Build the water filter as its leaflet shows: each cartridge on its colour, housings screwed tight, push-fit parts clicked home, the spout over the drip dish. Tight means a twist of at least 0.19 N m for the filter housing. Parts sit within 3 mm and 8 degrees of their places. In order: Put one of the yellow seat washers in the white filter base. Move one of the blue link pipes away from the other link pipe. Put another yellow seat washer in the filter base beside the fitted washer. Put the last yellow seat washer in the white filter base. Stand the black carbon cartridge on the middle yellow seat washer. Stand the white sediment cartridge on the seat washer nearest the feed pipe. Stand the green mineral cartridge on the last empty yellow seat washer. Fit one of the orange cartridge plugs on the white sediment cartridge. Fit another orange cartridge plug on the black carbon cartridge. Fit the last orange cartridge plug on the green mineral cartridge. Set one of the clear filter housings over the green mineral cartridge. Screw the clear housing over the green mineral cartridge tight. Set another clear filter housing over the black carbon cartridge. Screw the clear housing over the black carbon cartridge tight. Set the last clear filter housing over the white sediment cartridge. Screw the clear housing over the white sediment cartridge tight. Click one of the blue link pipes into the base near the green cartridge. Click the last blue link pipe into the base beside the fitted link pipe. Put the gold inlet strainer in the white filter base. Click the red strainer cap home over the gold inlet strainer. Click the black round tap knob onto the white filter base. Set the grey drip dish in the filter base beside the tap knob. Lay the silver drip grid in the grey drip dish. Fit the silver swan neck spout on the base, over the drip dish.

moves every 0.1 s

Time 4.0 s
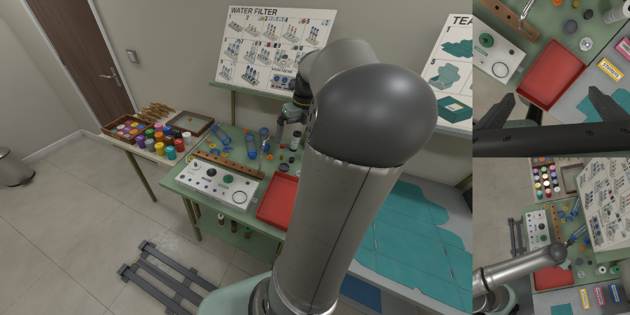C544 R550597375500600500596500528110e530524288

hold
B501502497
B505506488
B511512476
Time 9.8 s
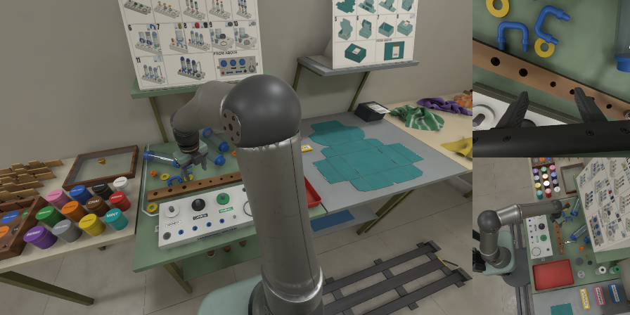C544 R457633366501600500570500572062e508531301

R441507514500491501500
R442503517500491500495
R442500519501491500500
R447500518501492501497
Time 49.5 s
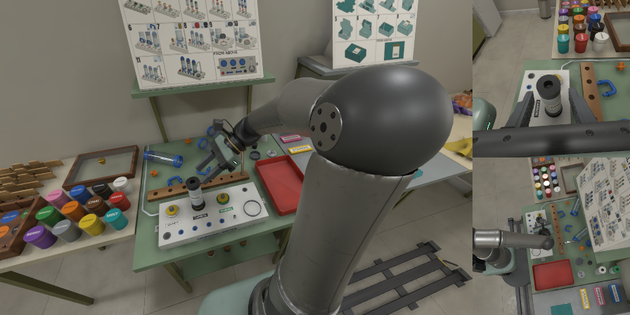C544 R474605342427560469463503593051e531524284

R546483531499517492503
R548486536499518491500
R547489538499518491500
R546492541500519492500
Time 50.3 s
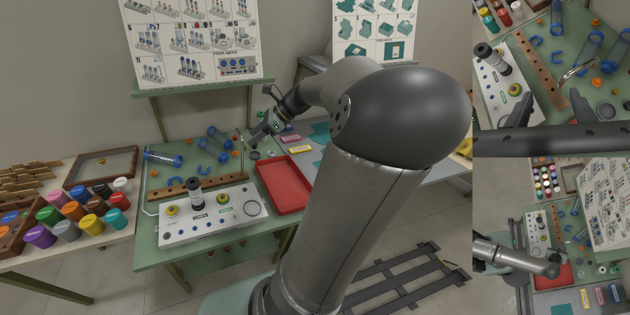C544 R514598378435576508521507597054e537525288

R536506552501520496503
R533509554501520497500
R530512555502521497500
R526516556502521498500
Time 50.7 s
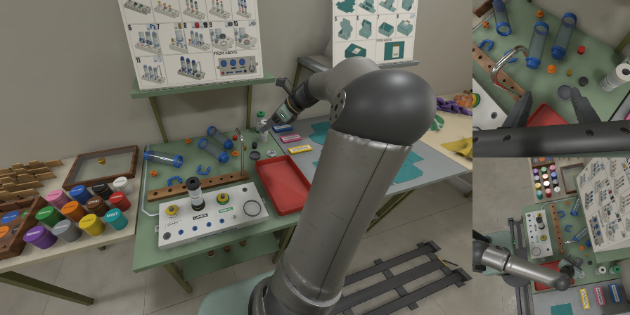C544 R529601402445579528551504586057e543530300

R522518557503521499500
R520520557504521500500
R517521554504520500500
R510522545502515500500
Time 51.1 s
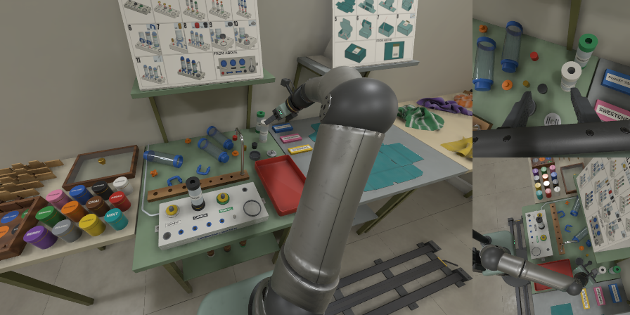C544 R539610427457577547575501566057e546537314

R502520533502509500500
R500512517502505500500
R499504505
hold
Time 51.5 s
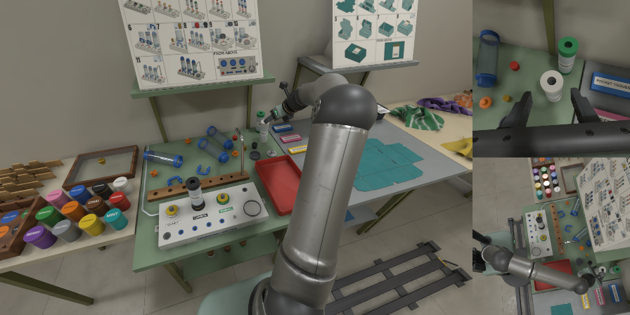C544 R540615435462576552581500559057e547542321

hold
hold
hold
R495509507
R492518514
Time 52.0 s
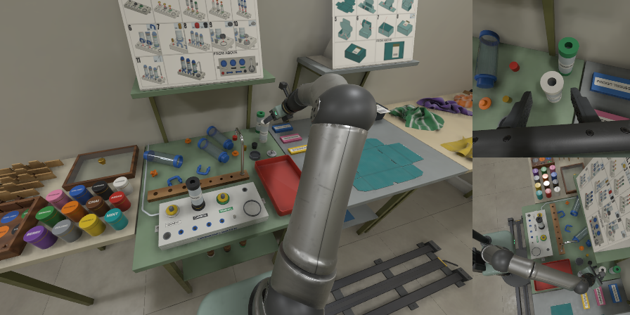C544 R539616437462576552581500559057e546542322

R490521516
R491518512
R493513508
R497508506
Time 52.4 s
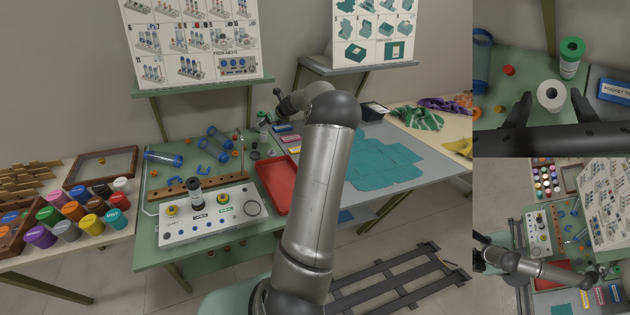C544 R535625442462576552580500559057e546547328

R499503503
R499501501
R499500500500500499480
hold
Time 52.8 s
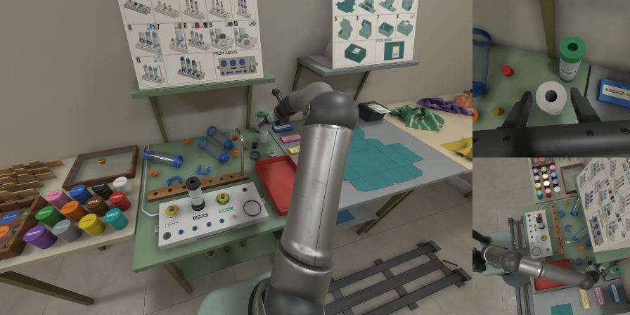C544 R534625443462577552580500559055e546548329

hold
hold
hold
hold
R499490499
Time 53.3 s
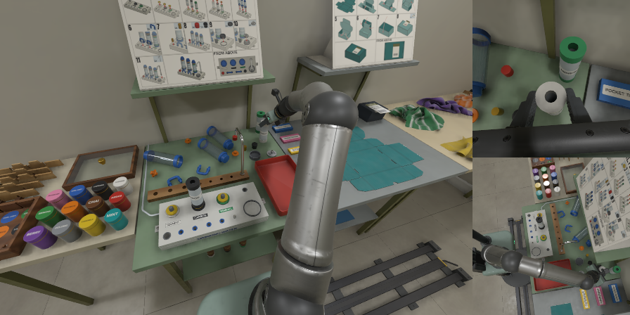C544 R534625443462577552580500559042e546548329

R495480496500499500500
R481474486500497500500
R465475477499496500500
R454478470499495499500
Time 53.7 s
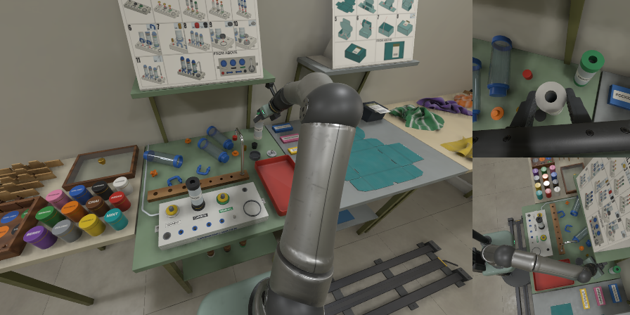C544 R523614436460577550578500563042e542542322

R450484466499494499500
R450487464499494499500
R450487462499493499500
R452488460499491499500
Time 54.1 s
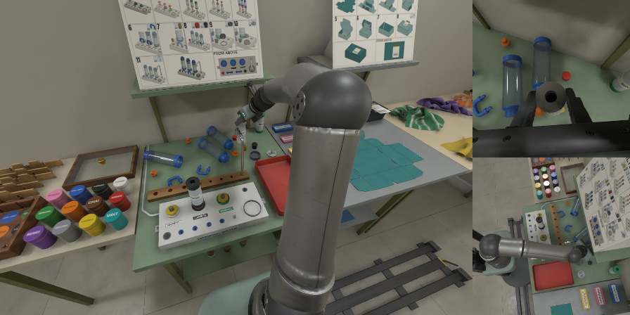C544 R501608419457578545571499571042e534533309

R454490457499490499500
R456492454498489499500
R456493452498487499500
R458493452499486500500
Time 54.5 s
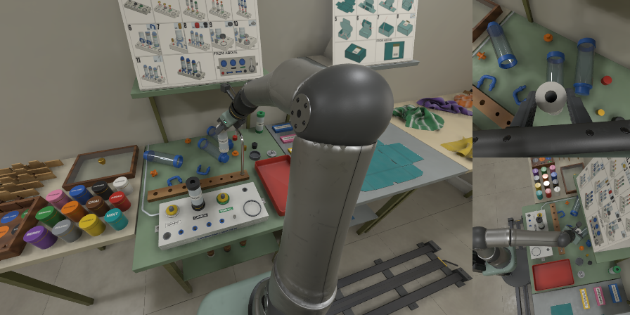C544 R482605398451580535557499582042e529527296

R459494450499486500500
R461495449499486499500
R462495448499485499500
R464496446499484500500
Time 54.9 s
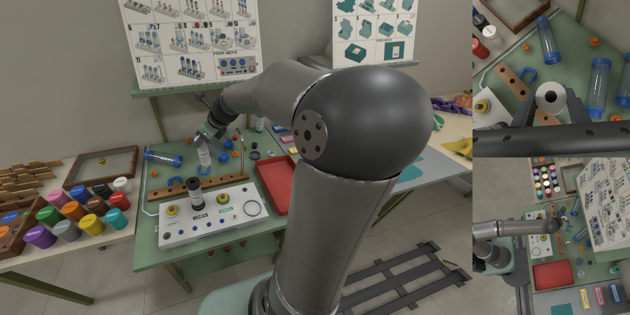C544 R464603375445581522537500593042e526524284

R467498444500483501500
R470500443500482502500
R471501441500481503500
R473502440500480503500
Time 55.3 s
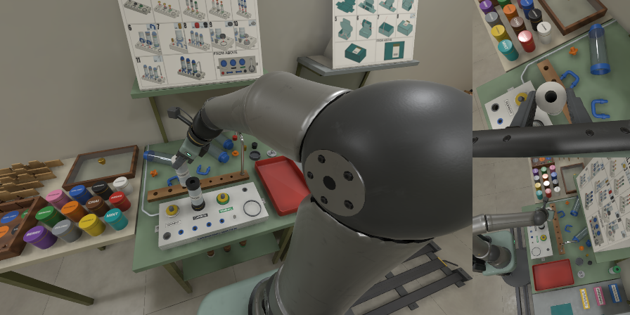C544 R451603349439579506510500599042e525522272

R476503442500481503500
R481507453500485502500
R486510467500489502500
R493507483499494501500
